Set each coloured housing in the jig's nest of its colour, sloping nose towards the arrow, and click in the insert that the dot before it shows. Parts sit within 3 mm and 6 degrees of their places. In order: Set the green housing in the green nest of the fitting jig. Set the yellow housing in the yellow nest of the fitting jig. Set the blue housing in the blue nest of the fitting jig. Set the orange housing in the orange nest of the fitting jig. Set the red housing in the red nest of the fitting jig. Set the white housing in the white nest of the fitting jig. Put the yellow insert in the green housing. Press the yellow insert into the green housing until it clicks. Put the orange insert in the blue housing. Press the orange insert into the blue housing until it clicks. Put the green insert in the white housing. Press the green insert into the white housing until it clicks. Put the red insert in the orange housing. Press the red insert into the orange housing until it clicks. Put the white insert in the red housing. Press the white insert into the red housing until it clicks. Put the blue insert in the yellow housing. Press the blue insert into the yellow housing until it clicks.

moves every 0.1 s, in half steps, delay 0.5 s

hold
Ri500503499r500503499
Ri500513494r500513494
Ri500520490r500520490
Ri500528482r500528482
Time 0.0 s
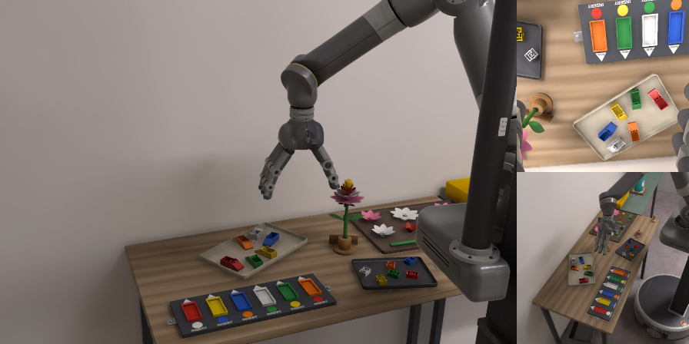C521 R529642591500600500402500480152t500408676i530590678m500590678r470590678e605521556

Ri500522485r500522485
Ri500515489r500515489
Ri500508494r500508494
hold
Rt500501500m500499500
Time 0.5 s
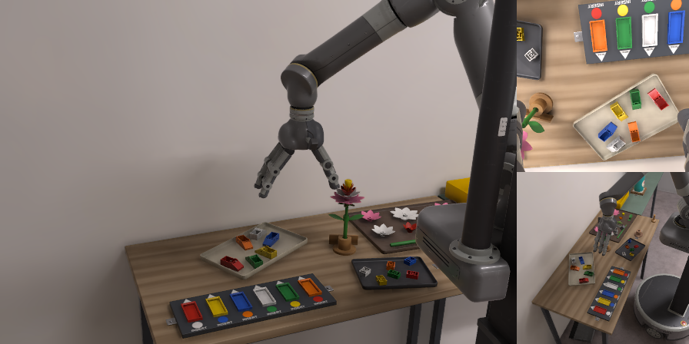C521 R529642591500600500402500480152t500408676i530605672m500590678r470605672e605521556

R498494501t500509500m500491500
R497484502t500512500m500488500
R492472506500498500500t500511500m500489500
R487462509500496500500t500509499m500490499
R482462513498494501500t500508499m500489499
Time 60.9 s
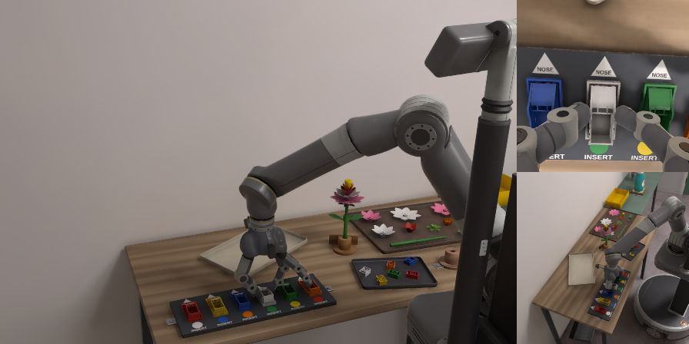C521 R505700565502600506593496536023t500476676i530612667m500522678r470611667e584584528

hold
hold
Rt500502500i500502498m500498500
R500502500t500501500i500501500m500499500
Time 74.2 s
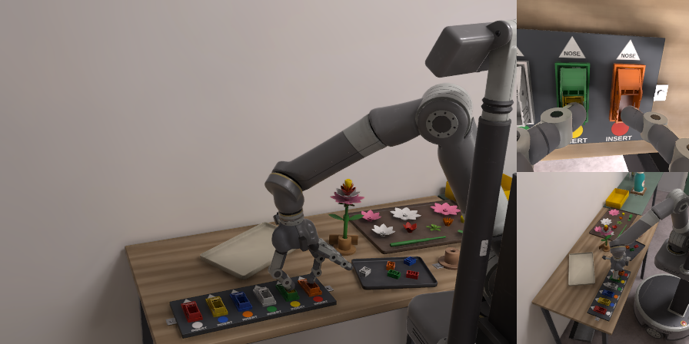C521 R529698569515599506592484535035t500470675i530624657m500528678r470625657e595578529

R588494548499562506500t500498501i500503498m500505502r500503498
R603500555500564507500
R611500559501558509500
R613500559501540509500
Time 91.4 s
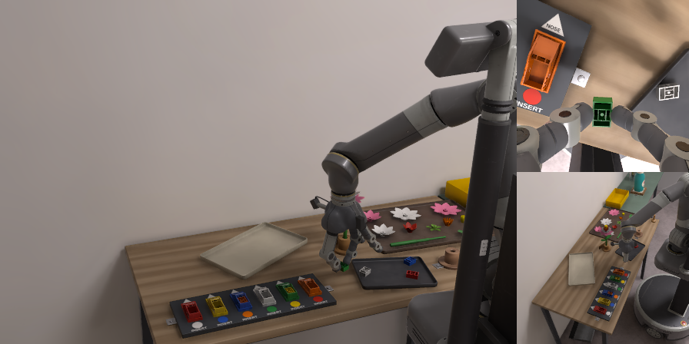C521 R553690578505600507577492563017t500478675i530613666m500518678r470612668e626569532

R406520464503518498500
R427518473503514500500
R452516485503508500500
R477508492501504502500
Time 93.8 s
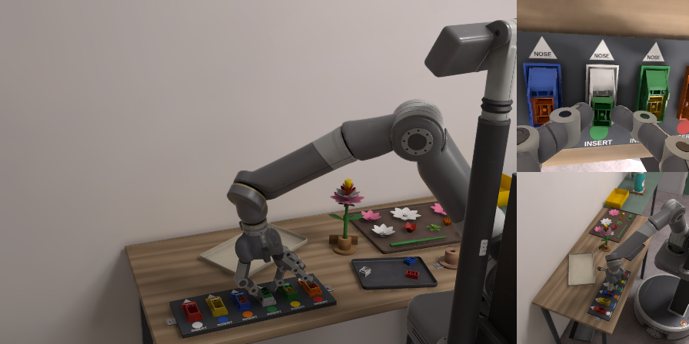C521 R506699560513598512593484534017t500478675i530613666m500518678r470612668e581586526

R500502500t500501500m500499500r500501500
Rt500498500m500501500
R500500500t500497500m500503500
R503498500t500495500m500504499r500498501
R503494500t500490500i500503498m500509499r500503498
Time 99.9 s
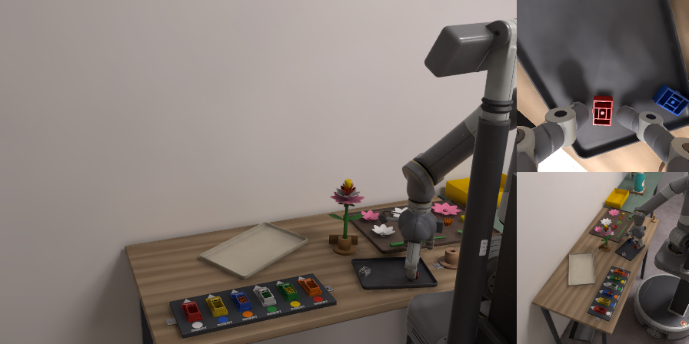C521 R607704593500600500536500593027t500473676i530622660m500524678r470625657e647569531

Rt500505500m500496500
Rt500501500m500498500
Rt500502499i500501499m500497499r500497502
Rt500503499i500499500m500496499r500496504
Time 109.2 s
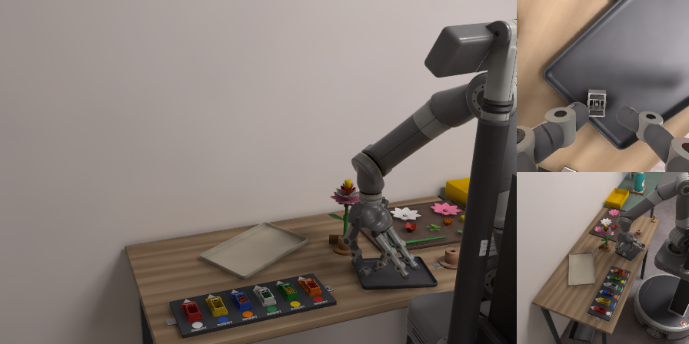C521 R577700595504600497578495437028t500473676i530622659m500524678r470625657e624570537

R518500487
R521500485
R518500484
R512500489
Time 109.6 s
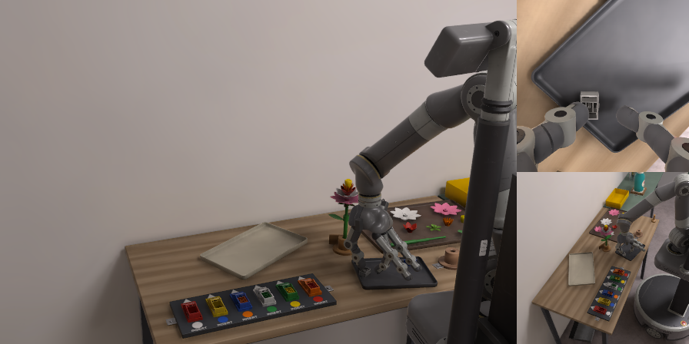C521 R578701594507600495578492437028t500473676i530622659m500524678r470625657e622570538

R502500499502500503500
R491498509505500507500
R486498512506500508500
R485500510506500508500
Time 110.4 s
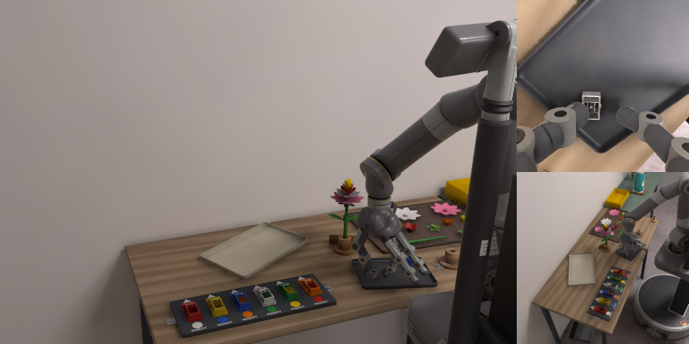C521 R582701591503600497578496437028t500473676i530622659m500524678r470625657e628569535

R498508501
R498518504
R500518503
R500512500
R500508500
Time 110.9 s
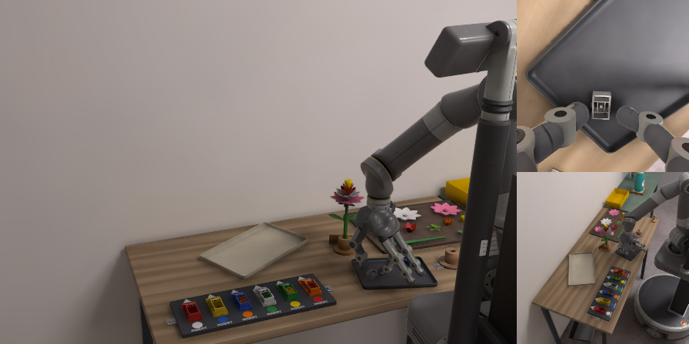C521 R580701593500600499578500437028t500473676i530622659m500524678r470625657e629569535

R500504500
hold
hold
R502502499t500504500i500503498m500495500
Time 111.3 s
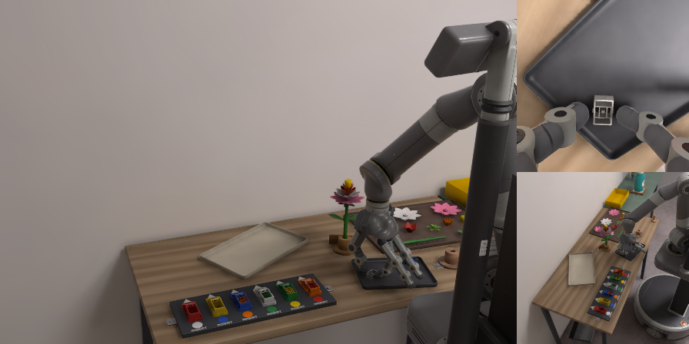C521 R580704593500600499578499437028t500473676i530622659m500524678r470625657e626570536

hold
Rt500505500
Rt500505500m500495500
Rt500501500m500498500
Rt500502500i500496503m500496499r500496503
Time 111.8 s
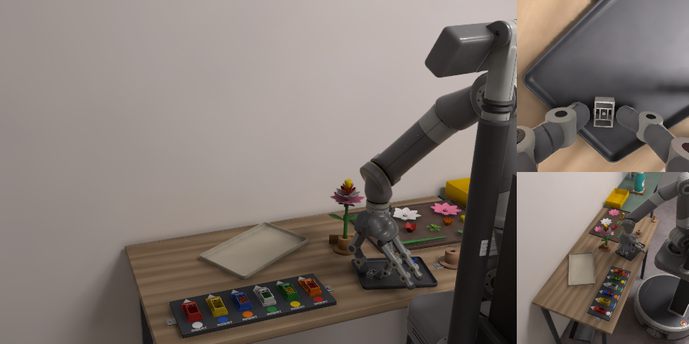C521 R580705593500600500578500437027t500474676i530622659m500524678r470625657e626570536

R502500499t500503499i500494505m500495498r500493506
R502488499i500494505r500493506
R499470498i500495504m500496499r500494505
R489452495502498499500i500495504m500497499r500495504
R477444492502496499500i500495504r500496503
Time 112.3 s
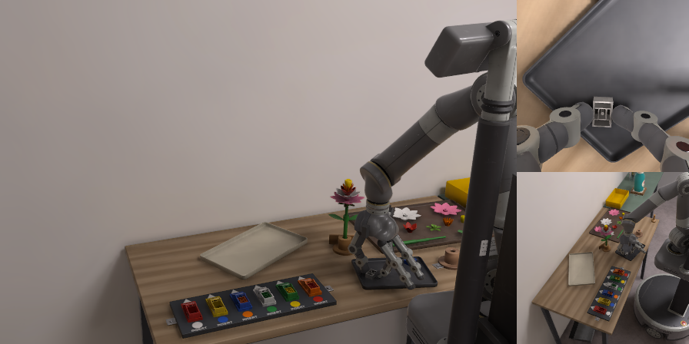C521 R580705593500600500578500437018t500478676i530624657m500519678r470625657e626570536

R456450482499490498500
R431464473498482497500
R411482465499478496500
R399496459499474496500
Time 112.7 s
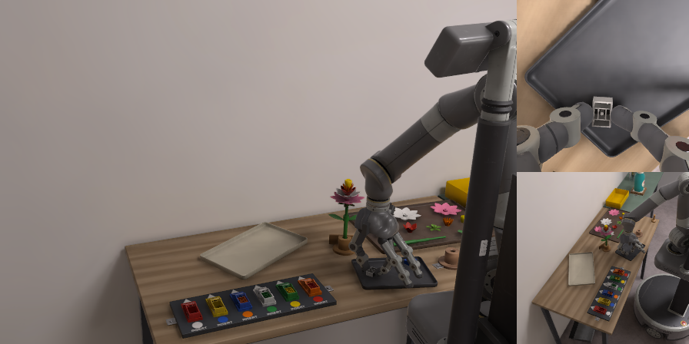C521 R580702593500600500578500437017t500478676i530618662m500518678r470618663e629569535

R394500455498474497500
R393500456498474497500e425512502
R393500456500472497500
R393502456500472497500
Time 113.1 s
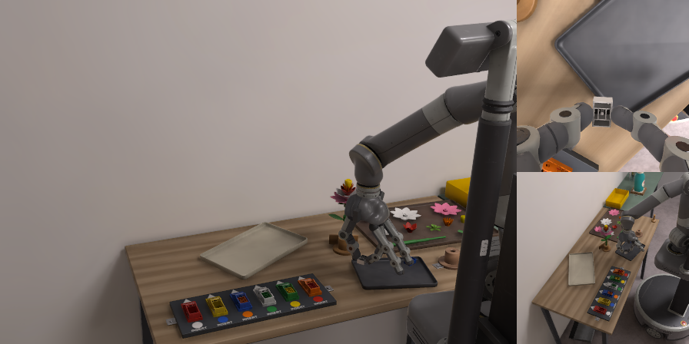C521 R570691589501600500583499444017t500478676i530614666m500518678r470614666e631569533

R395502457500474497500
R395500457500474497500
R395500457500474497500
R394500458500474497500
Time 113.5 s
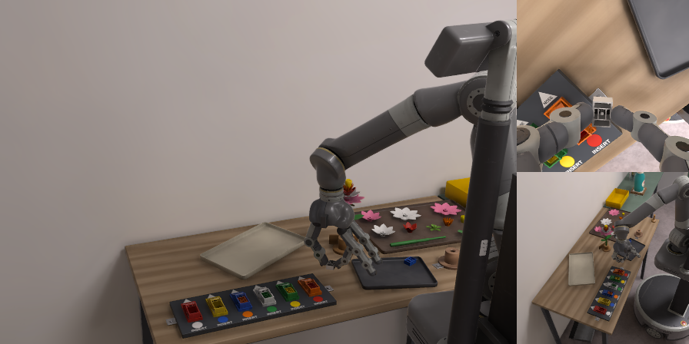C521 R547690579506600500592495461017t500478676i530613666m500518678r470614666e615571534

R393500456500472497500
R395500457502474499500
R395500457502474499500
R395502457502474499500
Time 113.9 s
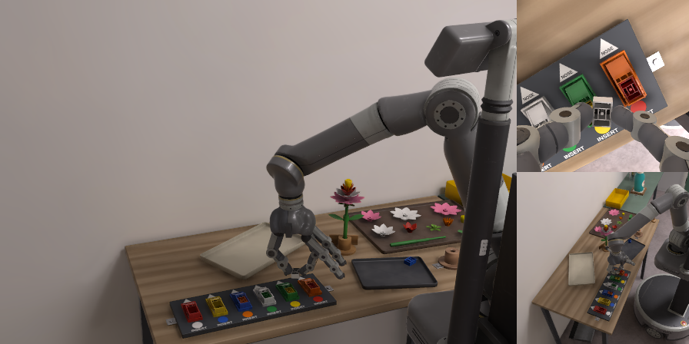C521 R523690569509600502598491482017t500478676i530613666m500518678r470614666e598577534

R395506457502474499500
R395510457502474499500
R406516461502476499500
R420520466502480499500
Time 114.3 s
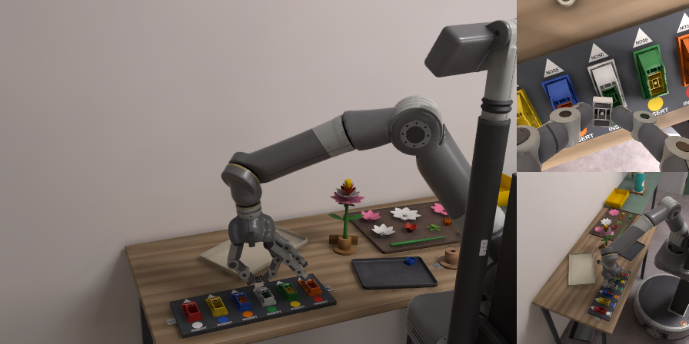C521 R499690559512599505599488502017t500478676i530613666m500518678r470614666e580586532

R445518478501486502500
R466514487501492502500
R485504496501496502500
hold
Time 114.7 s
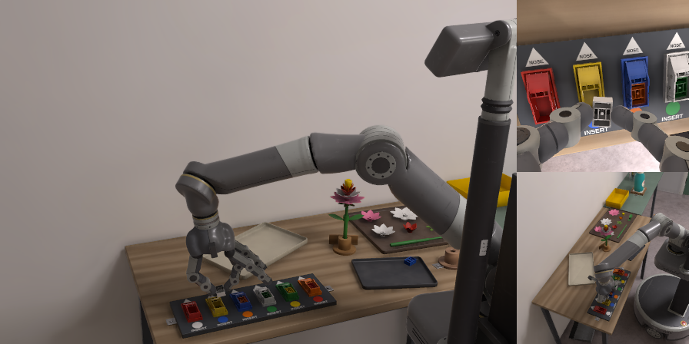C521 R476691549513599509596485522017t500478676i530613666m500518678r470614666e562603530

hold
hold
R501504502498500501500
R502508503498500504500
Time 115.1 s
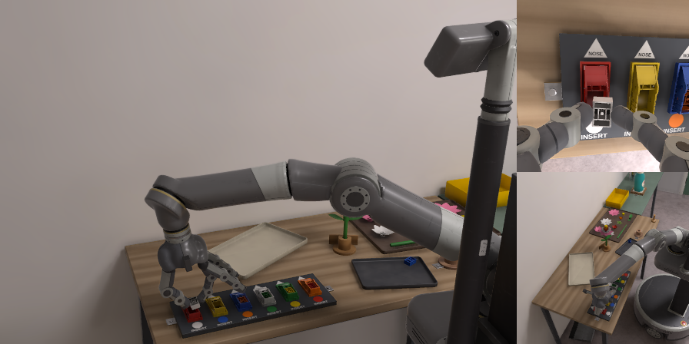C521 R463695544514598511593483533017t500478676i530613666m500518678r470614666e551619528

R502508503
R501506502
R497506500
hold
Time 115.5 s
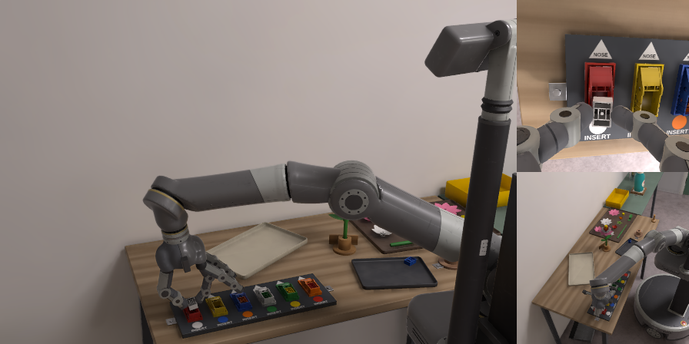C521 R462695544513598512593484533017t500478676i530613666m500518678r470614666e551619528

R499502498
R502504499
R503504498
R503502498
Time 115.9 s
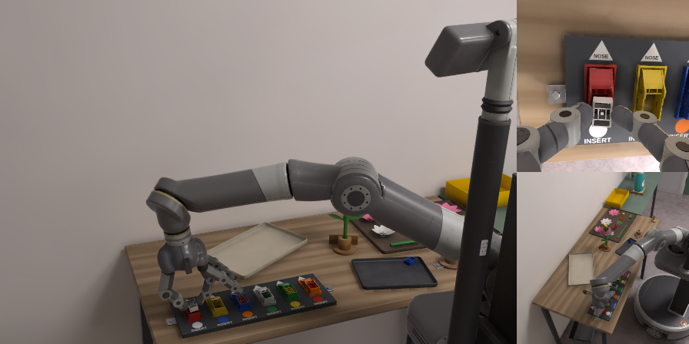C521 R462697544511599511593486534017t500478676i530613666m500518678r470614666e552617528

R502502499
R500504500
hold
hold
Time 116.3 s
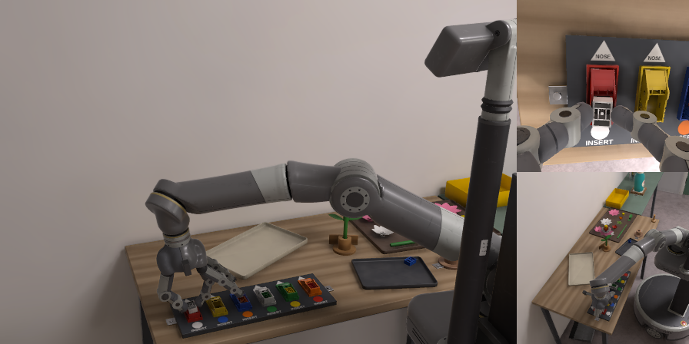C521 R462698544511599511593486534017t500478676i530613666m500518678r470614666e552618528

hold
Rt500501500m500498500
Rt500499500m500499500
Rt500498500m500502500
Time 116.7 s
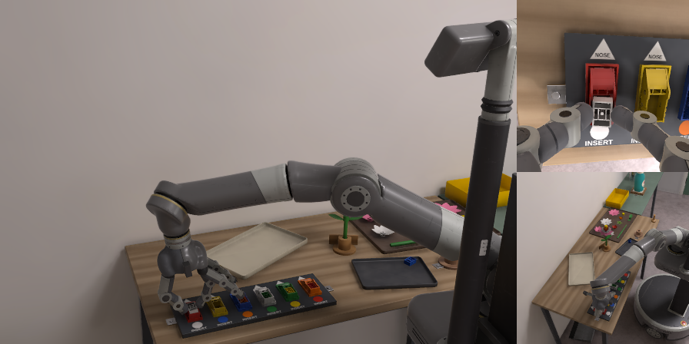C521 R462699544511599511593486534017t500478676i530613666m500518678r470614666e552617528

Rt500497500m500503500
R500498500t500496500m500504500
R503494500t500492500i500503498m500508500r500503498
R507486503499500498500t500491500i500507495m500510500r500507495
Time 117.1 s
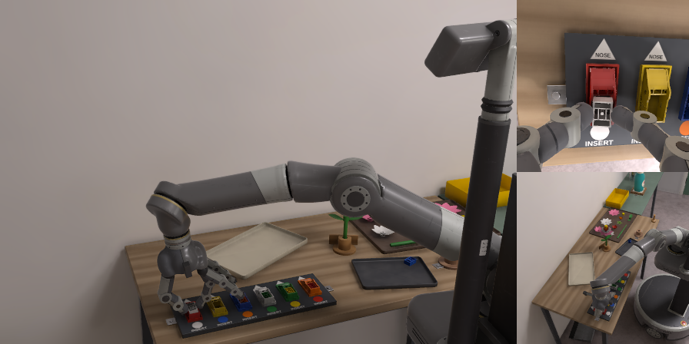C521 R462699544511599511593486534017t500478676i530613666m500519678r470614666e552617528

R513478505498500497500t500492500i500509493r500508493
R526480513497500495500i500507494r500507494
R536486516494500492500i500505496
R531496512r500503497
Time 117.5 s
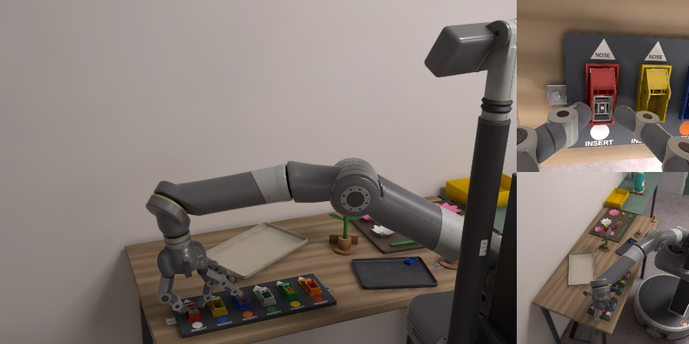C521 R462699544511599511593486534023t500475676i530613666m500522678r470614666e552617528

R517506507498500497500i500502498
R510512503498500497500r500501499
R504518502
R500522500
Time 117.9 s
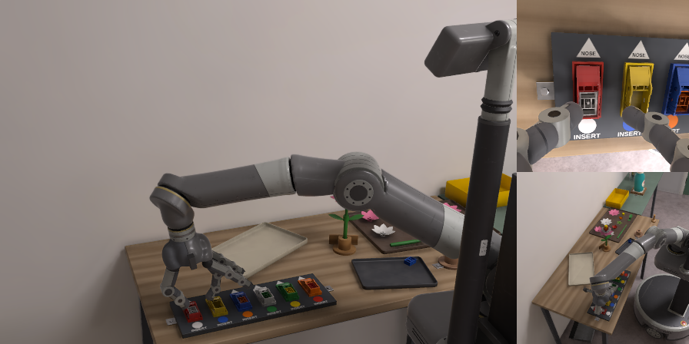C521 R467695546514599509593484534041t500467676i530622659m500531678r470622659e554614529

R500522500
R503528500
R503532500
R504532502t500495503
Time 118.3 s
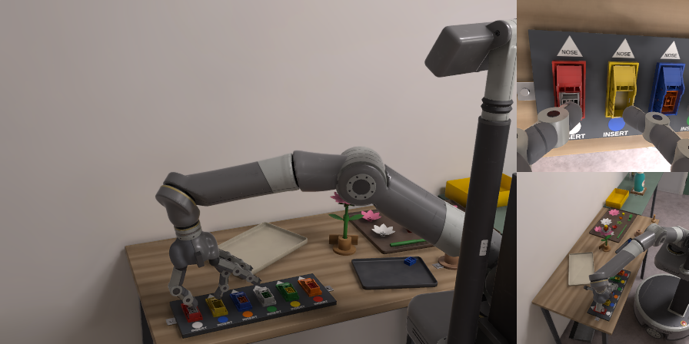C521 R470696547517598506592482534041t500466676i530624657m500531678r470624657e555612531

hold
Rt500492504
Rt500490504
R507530503t500489505
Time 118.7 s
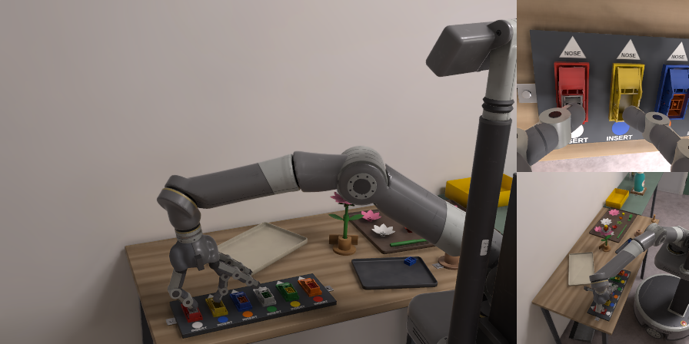C521 R470698547515599506593484535038t500470674i530625657m500531678r470625657e555612531

R507534503t500488505
R507536503t500487505
Rt500486505
R507538503t500485505
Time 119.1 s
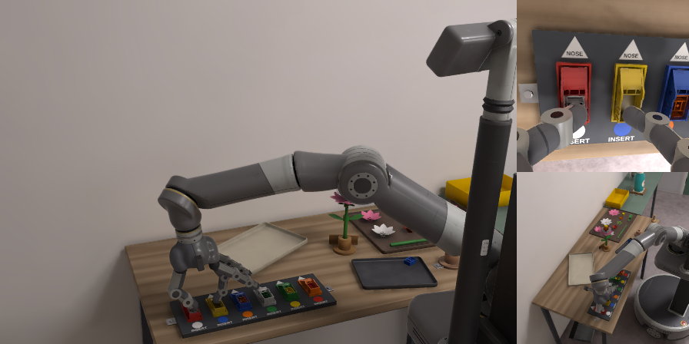C521 R469698547514599506593485535036t500472674i530625657m500531678r470625657e556612531

Rt500484505
Rt500483505
R507536503t500495504m500495500
R507520503t500501502
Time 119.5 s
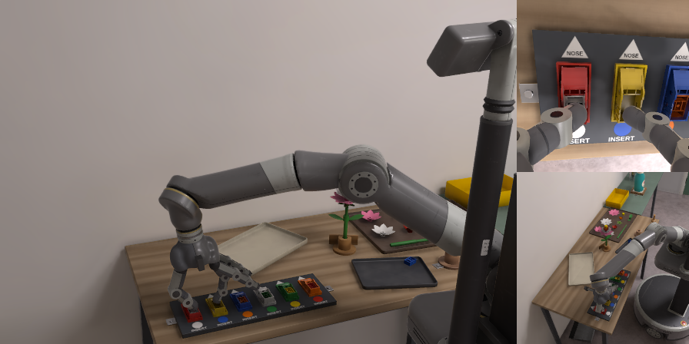C521 R469698547513599505593486535036t500471674i530625657m500531678r470625657e556611531

R505500504t500502501m500494500
R507472503t500502500i500500501m500496499
R507442503502502496500t500507498i500495504m500491497r500495504
R520436508502506499500t500508498i500493506m500490497r500493506
R540454518500510500500i500491507m500491497r500493506
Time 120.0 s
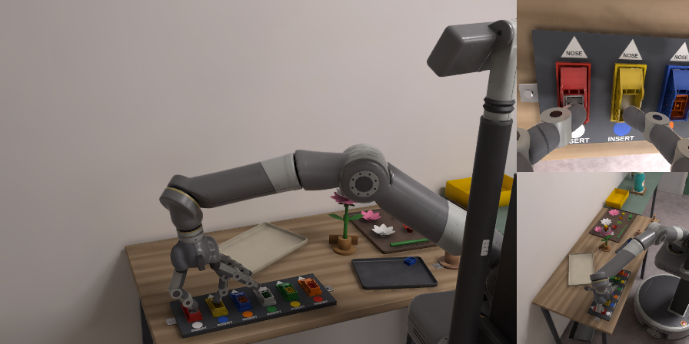C521 R469698547513599505593486535037t500471675i530625657m500531678r470625657e556611531

R564476531500516500500t500498501i500505496m500505502r500504497
R584490539498520501500i500512490
R600498544500524503500
R608500548500526503500i500505496m500503501
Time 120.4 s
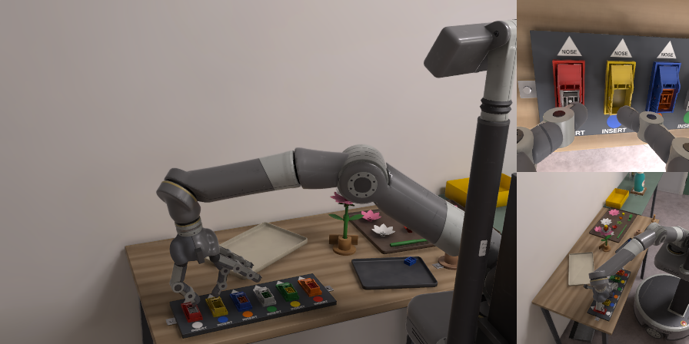C521 R470692547516599506593483534028t500473676i530625657m500524677r470624657e557610531

R612498550500528503500i500501499
R612500553500528503500
R612500550500526503500
R612498550500528503500i500502498
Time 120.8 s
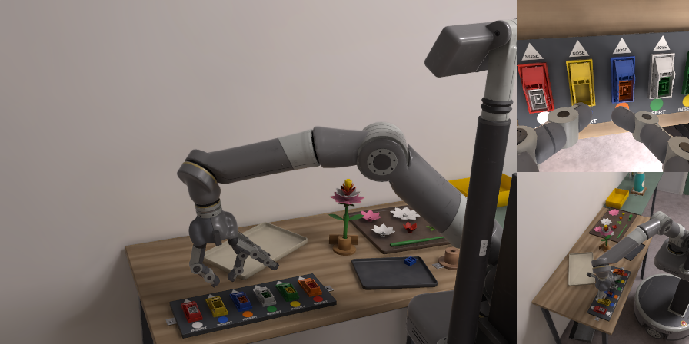C521 R484685553515599504596484523022t500476675i530619662m500521677r470623658e568597532

R611498549501528502500
R611500549501528502500
R609500550501526502500
R610500552501526502500
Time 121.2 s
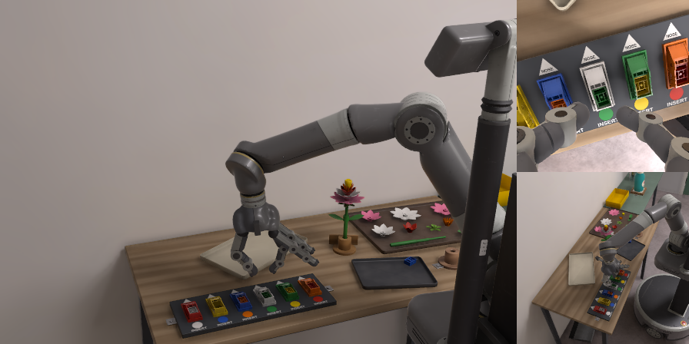C521 R508685564512599500599488502027t500474676i530623658m500524678r470625657e587582534

R612500550501528502500
R611498549501528502500
R612498550501528502500
R610500552501528502500
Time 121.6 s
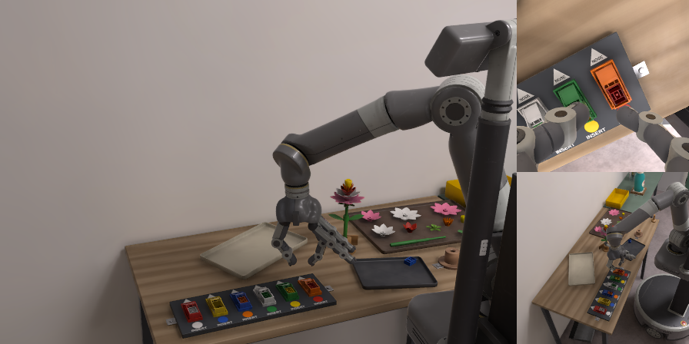C521 R533685576508600498598491481027t500474676i530623659m500524678r470625657e606574535

R610500552503526500500
R609502550503526500500
R611512549503528500500
R609528550503528500500
